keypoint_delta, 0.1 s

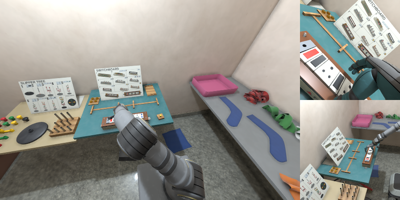R -193 615 462, 0 100 0, -18 0 98, 68, tips 13 -1 104, 18 80 105, 3 79 105. Base. Head -10 44. Camera 695, 0 69 72, 100 0 0

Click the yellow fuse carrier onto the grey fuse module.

R500488500501501495499501504i500500499m500500500
